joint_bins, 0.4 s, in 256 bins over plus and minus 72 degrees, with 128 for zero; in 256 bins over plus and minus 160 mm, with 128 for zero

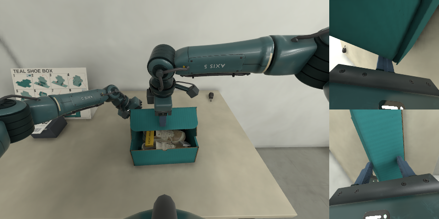R joints 108 14 -101 96 -88 78 -12, 472 8 252, 26 2 -97, -96 -5 -26, 66. L joints 82 27 -103 58 -55 49 20, 621 106 97, 16 -57 -80, -5 81 -59, 0. Torso joints 422. Base. Head 0 39. Camera 115 0 561, 78 0 -63, 0 -100 0

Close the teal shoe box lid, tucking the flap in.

124 126 125 127 124 125 131 152 128 128 128 128 128 128 128 0 128 128 128 128 128 128
